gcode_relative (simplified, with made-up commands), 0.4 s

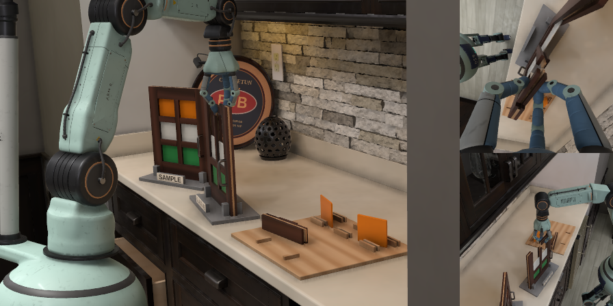R 470 7 293, 0 0 -100, 83 -55 0, 12, tips 0 -21 147, 7 8 143, -6 8 143. Base. Camera -1045 -1320 615, 74 64 -22, 65 -76 -5

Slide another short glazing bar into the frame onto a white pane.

G91 G1 X-2.0 Y0.4 Z-7.5 A0.0 B0.0 C1.8 S0.0
M100 (thumb) 0.0 0.9 0.0
M100 (index) 0.9 -0.1 1.0
M100 (middle) -1.1 -1.2 0.0
